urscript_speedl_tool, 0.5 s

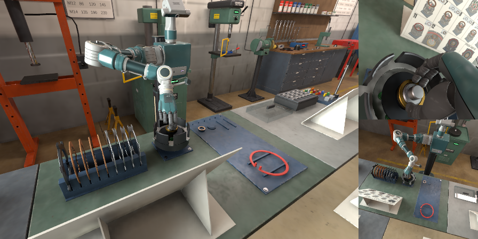R -27 407 673, 1 100 -2, 17 -2 -99, 34, tips 14 22 124, 23 71 125, 6 70 124, -10 40 66, -21 39 60. Base. Camera 524, 1 49 87, 100 -2 0

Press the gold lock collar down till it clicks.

speedl(in_tool([-0.001, -0.001, 0.007, 0.00, 0.00, 0.00]), a=5)
rq_move(207)
set_thumb([0.002, 0.021, -0.004])
set_index([-0.001, -0.011, -0.001])
set_middle([-0.001, -0.007, -0.002])
set_ring([-0.002, 0.000, -0.011])
set_little([0.000, 0.002, -0.008])
set_base([0.000, 0.000, 0.000])
